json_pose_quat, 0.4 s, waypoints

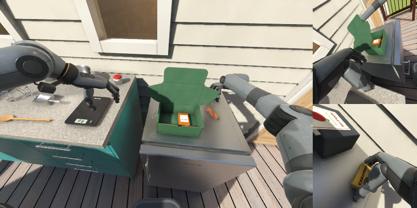R 754 -436 14, 2 1 -100, 99 12 2, 96, tips 17 -13 122, 29 106 123, 6 107 124, -18 107 121. L 448 194 239, -2 -1 -100, -55 84 0, 70, tips 17 -3 124, 27 -90 125, 6 -90 125, -16 -90 121. Base. Head -1 45. Camera 130 -1 542, 71 -1 -70, -2 -100 0
{"right": {"position": [0.754, -0.436, 0.014], "rotation": [0.003, 0.663, 0.749, 0.009], "gripper": 0.096, "thumb": [0.017, -0.013, 0.122], "index": [0.029, 0.106, 0.123], "middle": [0.006, 0.107, 0.124], "ring": [-0.018, 0.107, 0.121]}, "left": {"position": [0.448, 0.194, 0.239], "rotation": [0.012, 0.286, -0.958, 0.002], "gripper": 0.070, "thumb": [0.017, -0.003, 0.124], "index": [0.027, -0.090, 0.125], "middle": [0.006, -0.090, 0.125], "ring": [-0.016, -0.090, 0.121]}, "base": [0.000, 0.000, 0.000], "head": [-0.019, 0.779]}

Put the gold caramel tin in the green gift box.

{"right": {"position": [0.753, -0.436, 0.014], "rotation": [-0.004, 0.663, 0.749, 0.003], "gripper": 0.094, "thumb": [0.017, -0.009, 0.123], "index": [0.029, 0.102, 0.124], "middle": [0.006, 0.101, 0.124], "ring": [-0.018, 0.102, 0.121]}, "left": {"position": [0.449, 0.194, 0.239], "rotation": [0.012, 0.286, -0.958, 0.001], "thumb": [0.016, -0.003, 0.124], "index": [0.028, -0.090, 0.125], "middle": [0.006, -0.091, 0.125], "ring": [-0.017, -0.090, 0.121]}}
